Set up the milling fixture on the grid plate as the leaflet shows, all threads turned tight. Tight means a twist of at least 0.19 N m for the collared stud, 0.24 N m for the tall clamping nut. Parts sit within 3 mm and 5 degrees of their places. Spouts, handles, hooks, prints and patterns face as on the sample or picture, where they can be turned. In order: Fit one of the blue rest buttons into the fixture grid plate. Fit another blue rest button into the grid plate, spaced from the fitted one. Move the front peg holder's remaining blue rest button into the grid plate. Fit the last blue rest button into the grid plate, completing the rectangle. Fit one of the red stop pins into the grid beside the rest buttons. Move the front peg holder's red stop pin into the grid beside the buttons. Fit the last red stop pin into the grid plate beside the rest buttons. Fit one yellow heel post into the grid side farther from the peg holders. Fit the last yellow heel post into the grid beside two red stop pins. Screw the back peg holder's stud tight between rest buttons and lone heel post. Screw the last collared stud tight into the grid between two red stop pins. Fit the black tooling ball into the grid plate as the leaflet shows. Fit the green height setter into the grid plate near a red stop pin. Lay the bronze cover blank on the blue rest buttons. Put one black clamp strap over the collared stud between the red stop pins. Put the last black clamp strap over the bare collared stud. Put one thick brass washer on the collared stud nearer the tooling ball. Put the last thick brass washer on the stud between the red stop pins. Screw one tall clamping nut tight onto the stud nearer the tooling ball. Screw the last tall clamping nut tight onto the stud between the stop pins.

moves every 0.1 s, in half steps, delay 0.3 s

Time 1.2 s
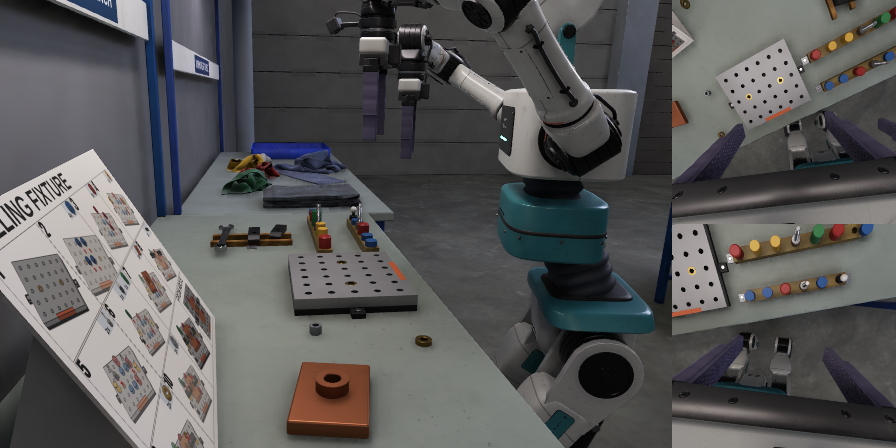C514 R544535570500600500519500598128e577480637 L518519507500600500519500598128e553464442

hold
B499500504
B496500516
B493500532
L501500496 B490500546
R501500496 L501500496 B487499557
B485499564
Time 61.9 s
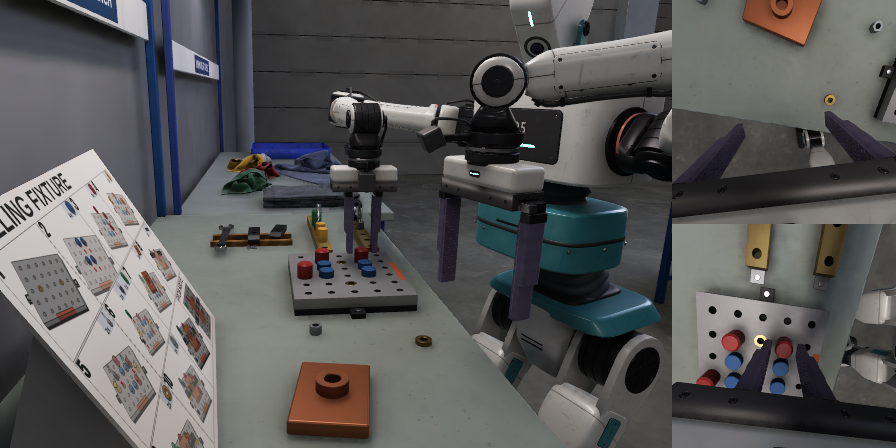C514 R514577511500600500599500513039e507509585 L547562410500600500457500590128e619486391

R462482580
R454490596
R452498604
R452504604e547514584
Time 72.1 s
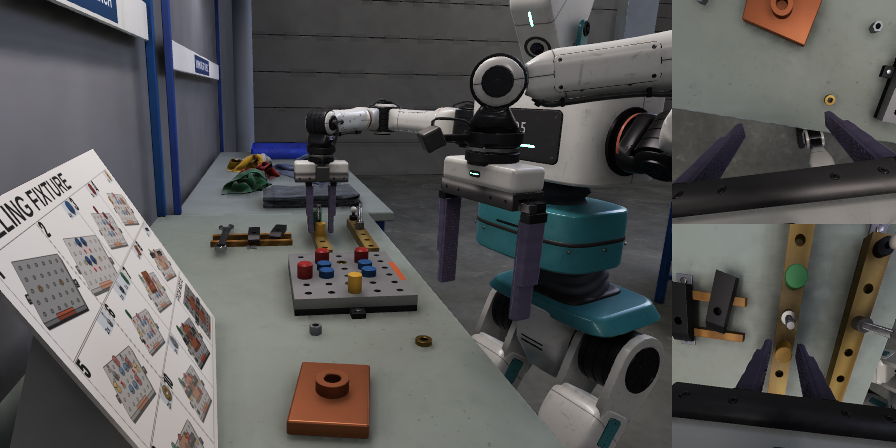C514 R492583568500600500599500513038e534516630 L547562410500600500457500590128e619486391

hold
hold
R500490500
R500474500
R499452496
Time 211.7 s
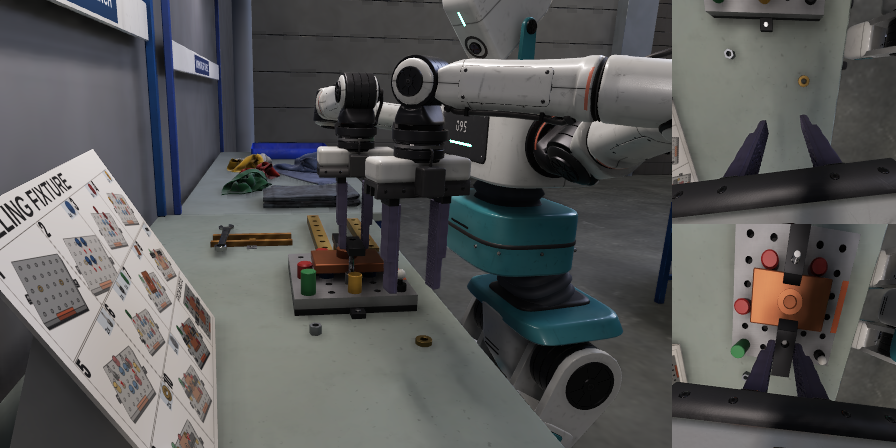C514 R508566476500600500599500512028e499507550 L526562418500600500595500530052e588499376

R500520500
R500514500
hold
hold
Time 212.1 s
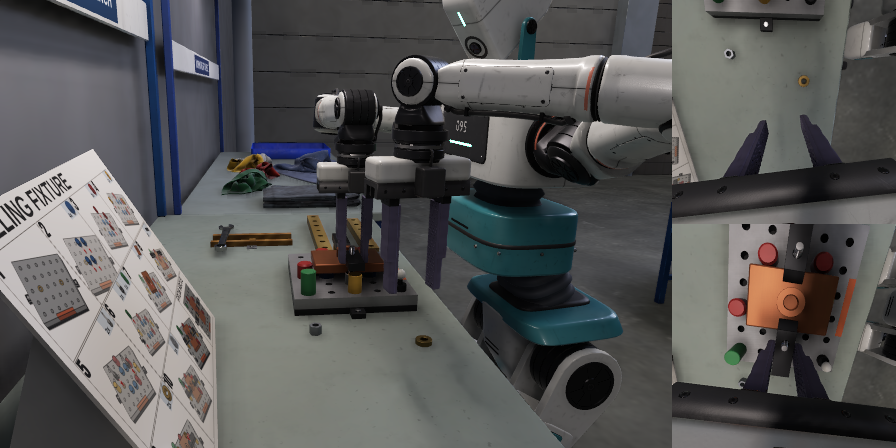C514 R508573476500600500599500512028e498511550 L526562418500600500595500530052e588499376

R502502501500500500511
hold
hold
R500502500
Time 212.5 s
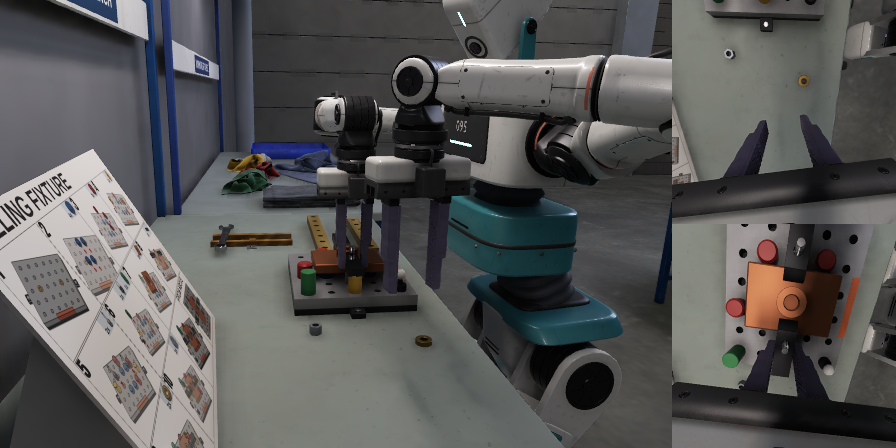C514 R508575476500600500599500512028e498512550 L526562418500600500595500530052e588499376

hold
hold
R500482500 L504492508500502500491
R500460500 L510488520
R499442502 L520504541500506500500
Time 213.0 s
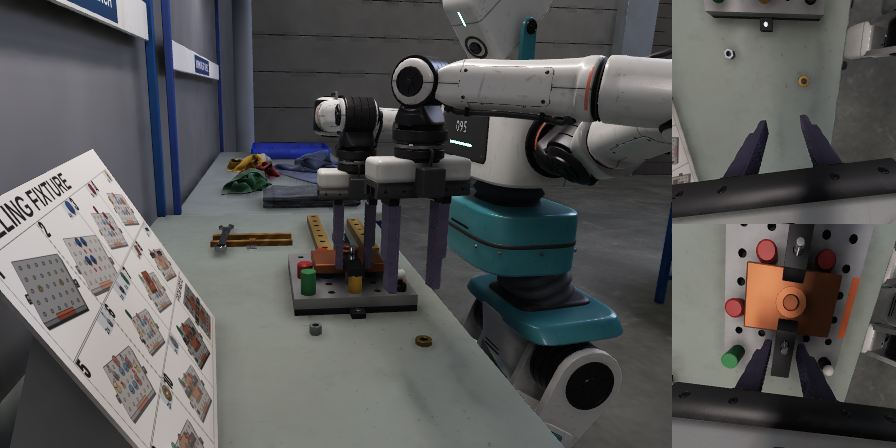C514 R509575476500600500599500512039e498512550 L526562418500600500595500530052e588499376

R499434508 L529528557500508500500
R495442532 L531556559503508499500
R492454561 L527574551503508499500
R487464588 L519574536500506500500
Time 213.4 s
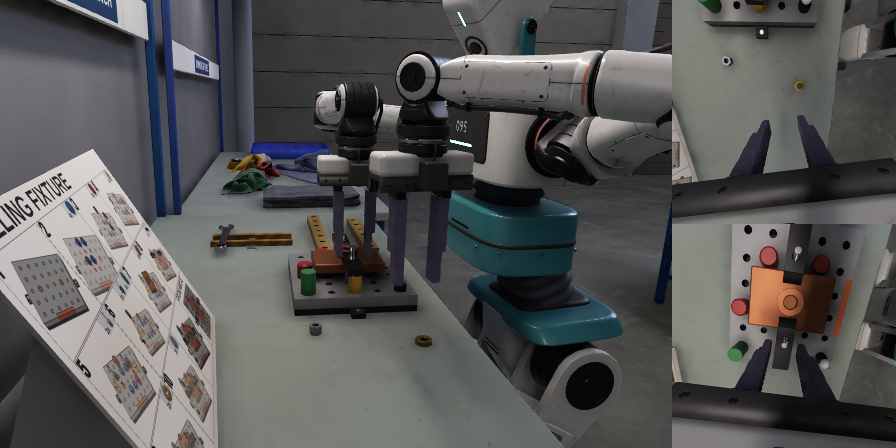C514 R508567476500600500599500512039e499508550 L528562423500600499596501527043e587498377

R486472609e498470611 L509564522
R486480620e507470623 L505548510502502501500e487522500
R486488622e512494618 L503530503
R484494621e519512618 L500514500
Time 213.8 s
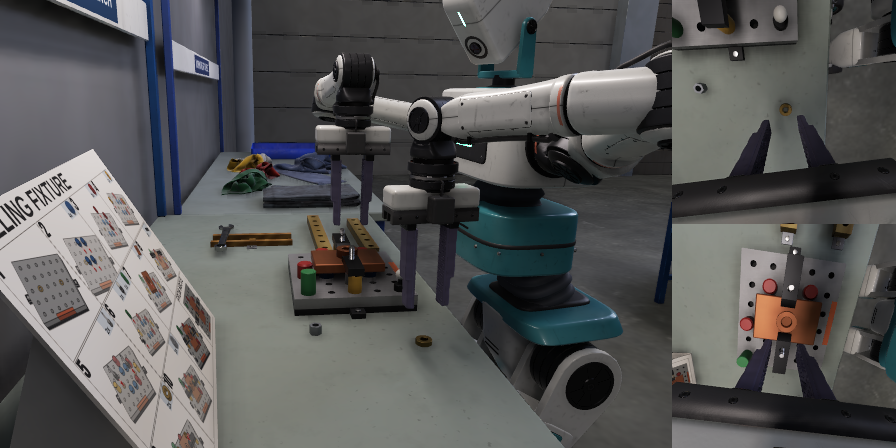C514 R507556489499600500599501512039e497503562 L534576434500600499598500522043e582499377

R484498621e529514618 L500504500
R485502624
R485506624
R484510621
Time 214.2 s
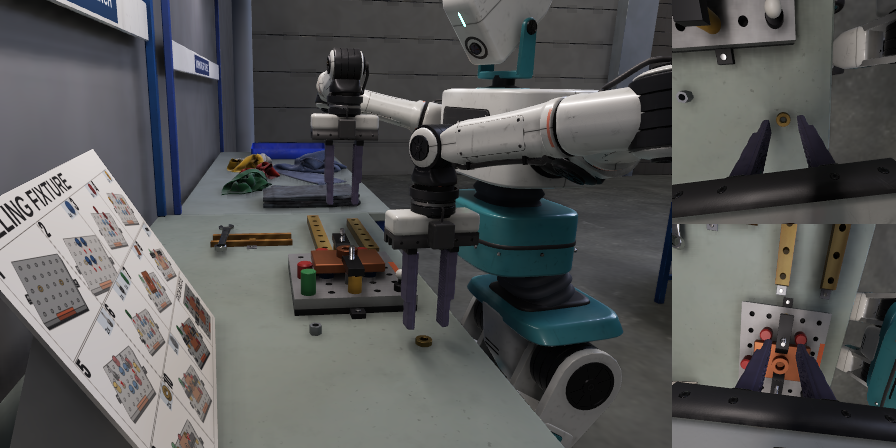C514 R503553515499600499599501512039e500501589 L535584435500600500598500521043e580502377

R484512621
R486516614
R488520604
R488522585
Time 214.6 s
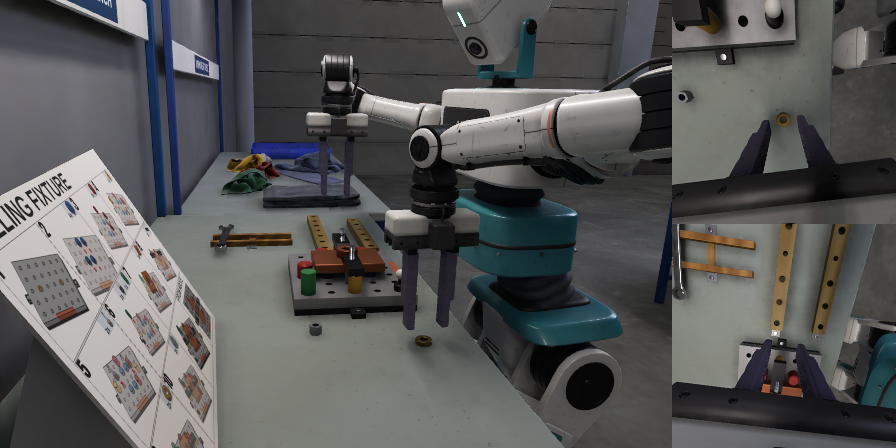C514 R500554543499600499599501512039e511506615 L535584435500600500598500521043e580502377

R491524564
R495524540
R497520520
R499512508
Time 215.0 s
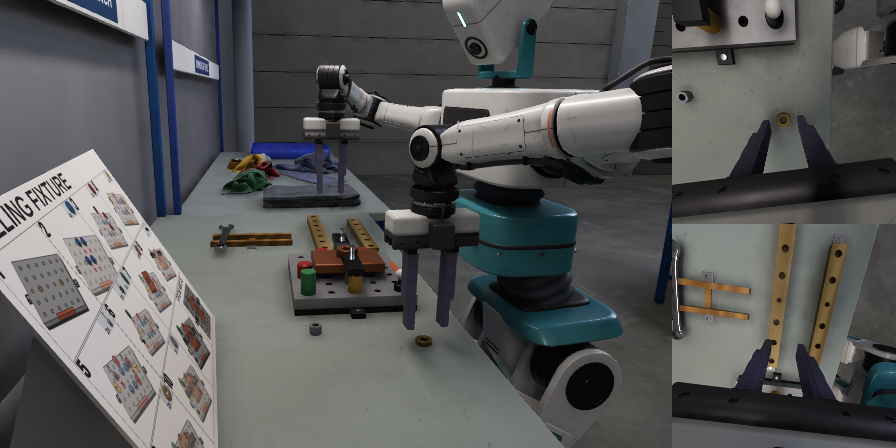C514 R497558565500600499599500512039e527512631 L535584435500600500598500521043e580502377

hold
hold
hold
L498510499
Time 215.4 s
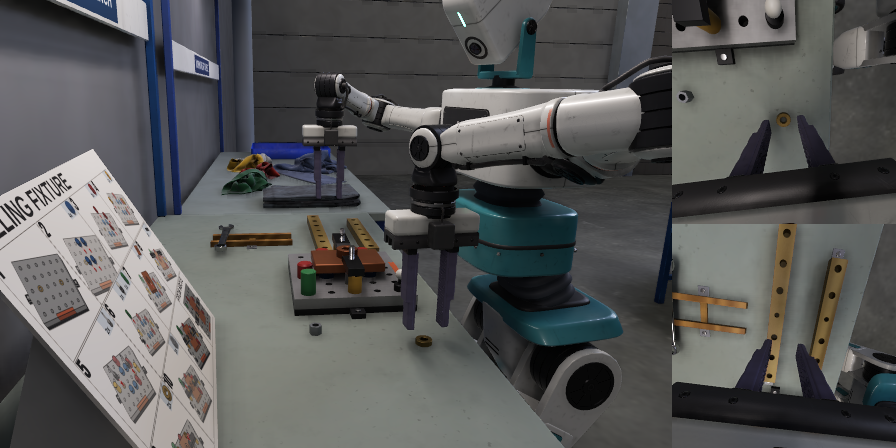C514 R496562571500600500599500512039e531514635 L535584435500600500598500521043e580502377

L498522499e491514501
L498526499e492520499
L499526497e496516499
L501520498e498512499
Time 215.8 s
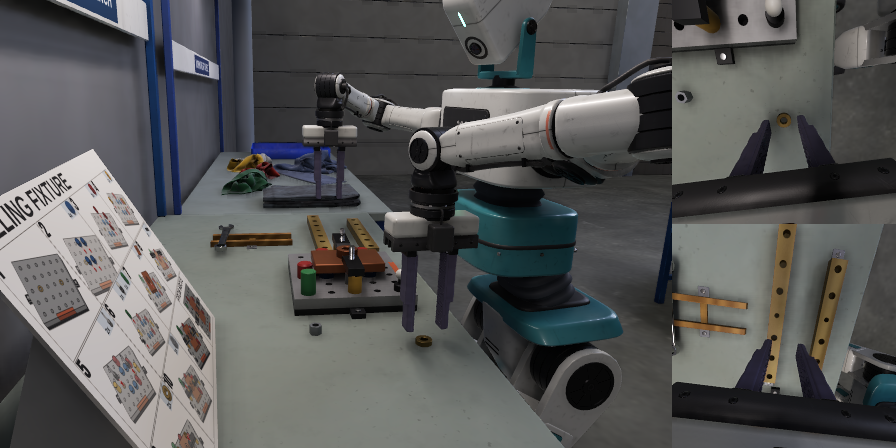C514 R496562571500600500599500512039e531514635 L534586435500600500598500521043e579503377

L502514501
hold
L500502500
hold
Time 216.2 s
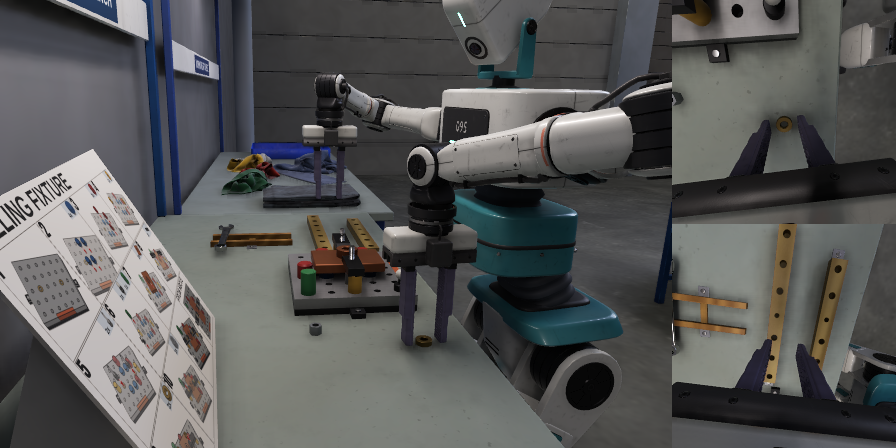C514 R496562571500600500599500512039e531514635 L534590435500600500598500521043e579506376

hold
L500500500500500500460
L500500500500500500460
L500500500500500500460
hold
L500500500500500500464
hold
L500492500
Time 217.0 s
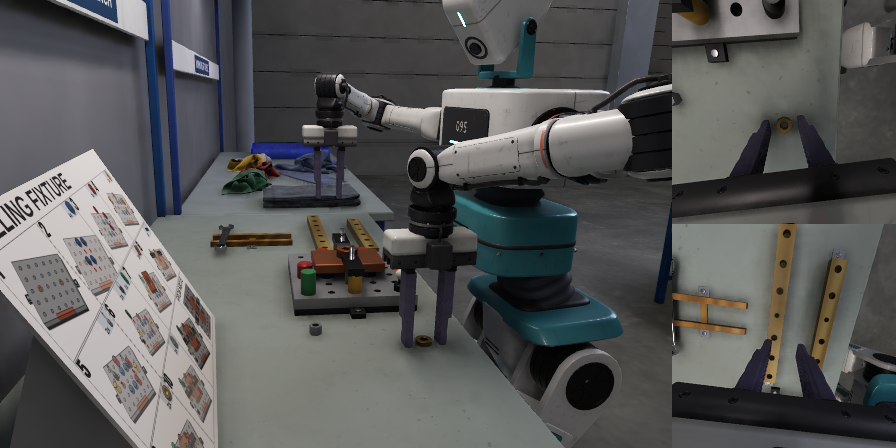C514 R496562571500600500599500512039e531514635 L534591435500600500598500521036e579506376

L500476500
L499454504
L495434509
L486424523499504497500
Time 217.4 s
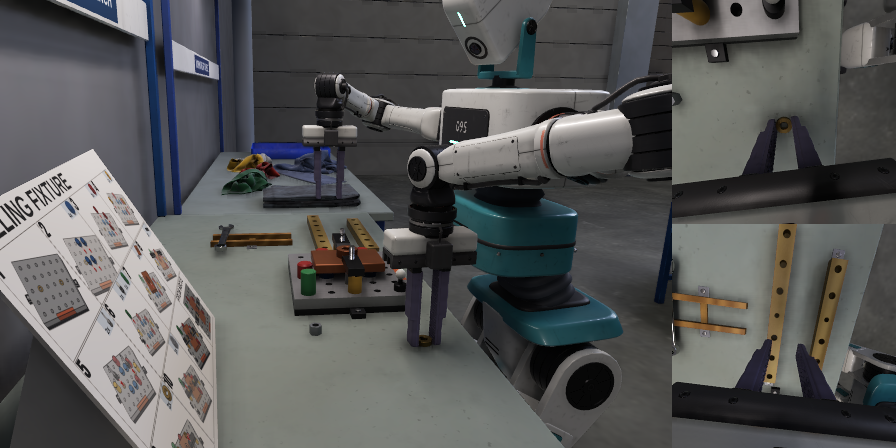C514 R496562571500600500599500512039e531514635 L534590435500600500598500521024e579506376

L472424543499508497500
L461432565500512500500e429436541
L452444579502514501500e420436555
L447456587502514501500
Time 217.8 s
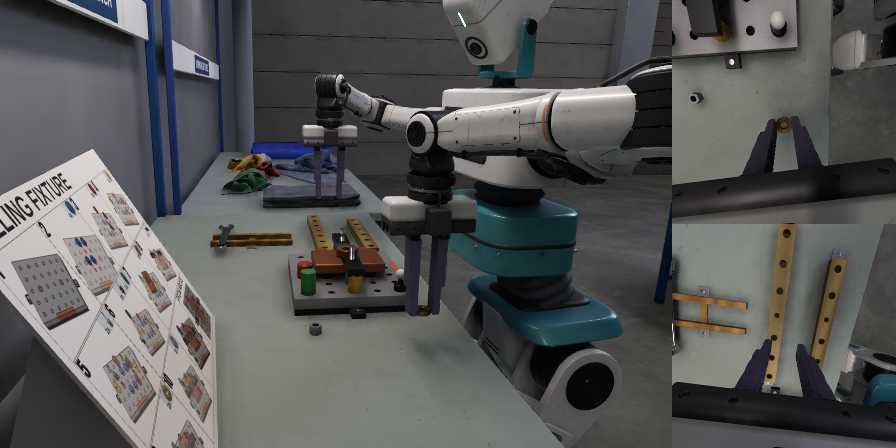C514 R496562571500600500599500512039e531514635 L533577437500600500598500520024e577501378

L446468591502514501500
L446480589502516501500
L449490582502514501500
L456498572501512503500
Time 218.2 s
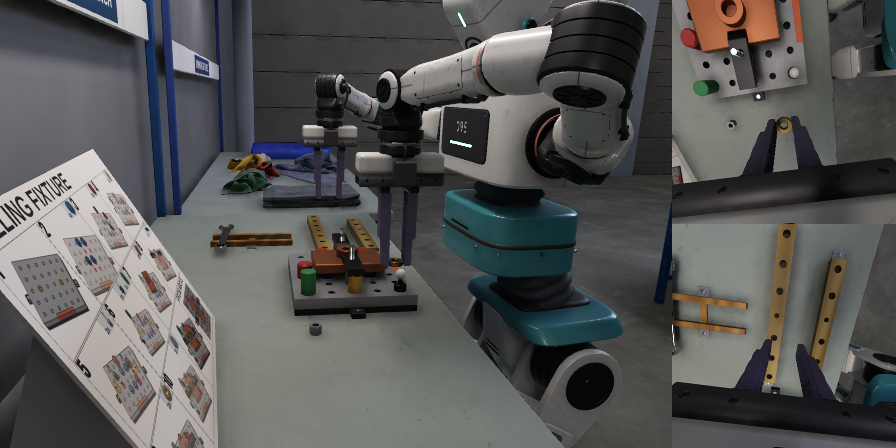C514 R496562571500600500599500512039e531514635 L523564454500600500599500510024e559488389

L465506558501510503500
L476512540502508501500
L484516522
L492514510
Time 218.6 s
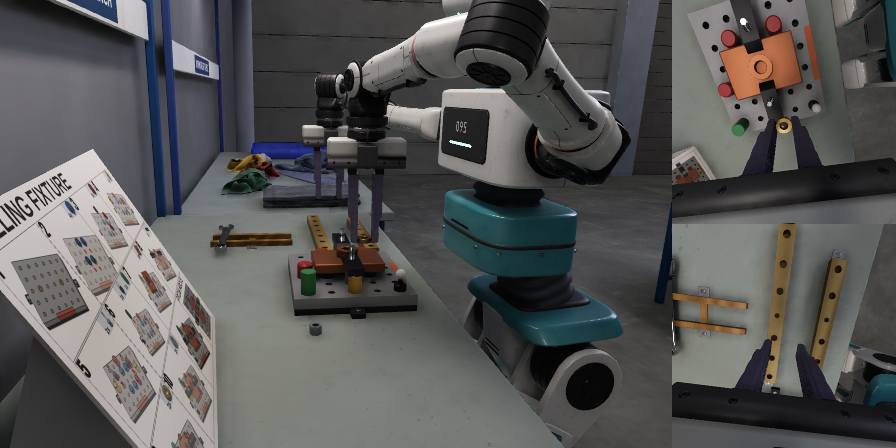C514 R496562571500600500599500512039e531514635 L512561473500600500600500499024e543483405

L497506503499500502500
hold
hold
L501502498
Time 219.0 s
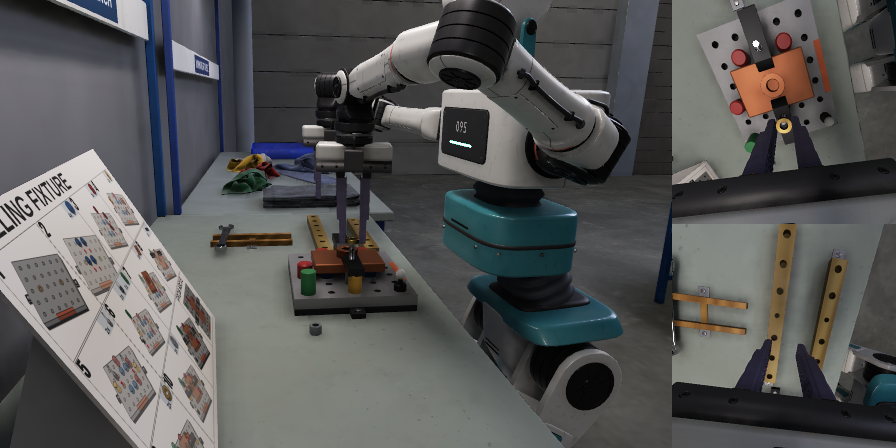C514 R496562571500600500599500512039e531514635 L508564479500600501600500496024e538485411

L501504498
L500510500
L500518500
L500524500
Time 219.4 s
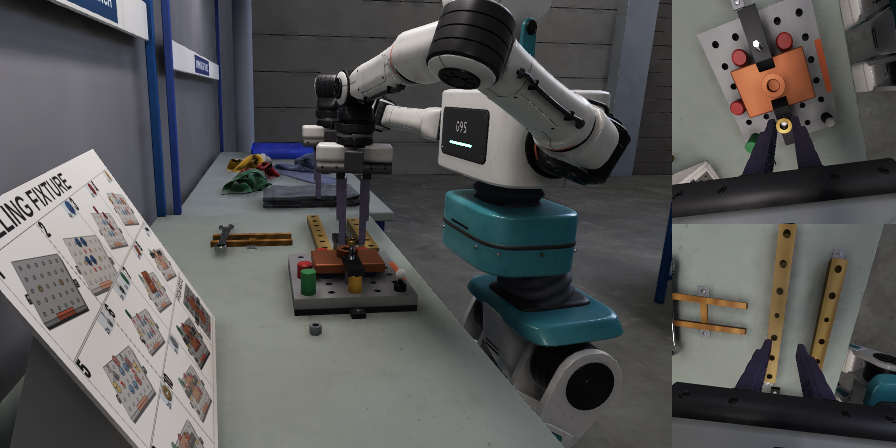C514 R496562571500600500599500512039e531514635 L508564479500600500600500496024e538485411

L500526500
L500522500
L500516500
hold
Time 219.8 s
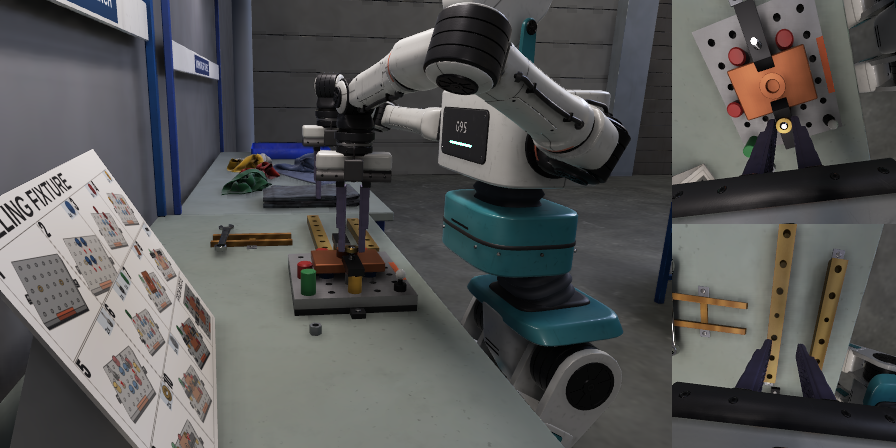C514 R496562571500600500599500512039e531514635 L508569479500600500600500496024e537486411

hold
hold
L500500500500500500511
hold
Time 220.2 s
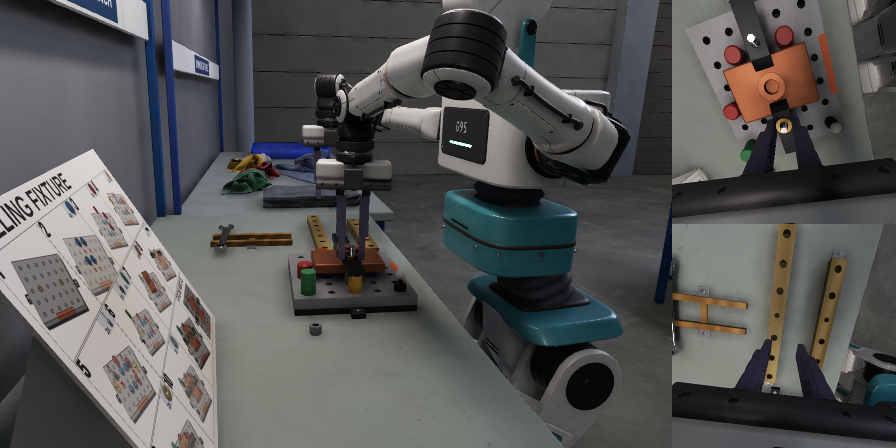C514 R496562571500600500599500512039e531514635 L508571479500600500600500496024e536488411

hold
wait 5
L500482500e506486502
L500464500
L500454500
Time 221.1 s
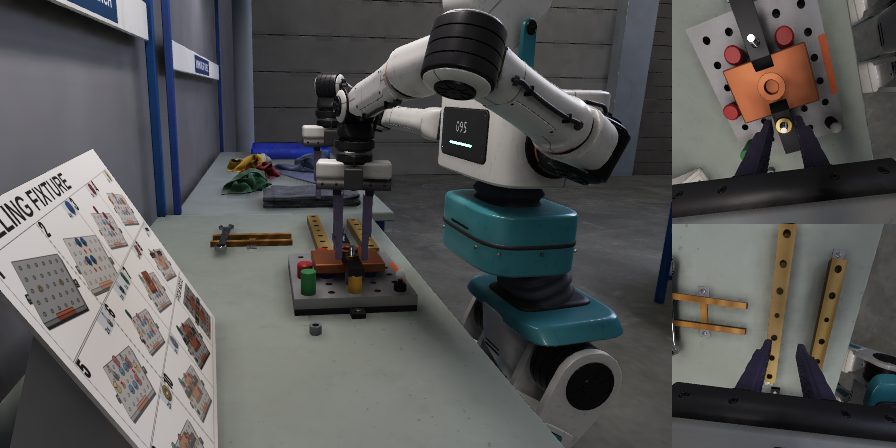C514 R496562571500600500599500512039e531514635 L508572479500600500600500496035e536488411

L494452498500502500508
L475466493496504499500
L455484491492508499500
L425502489482518502500
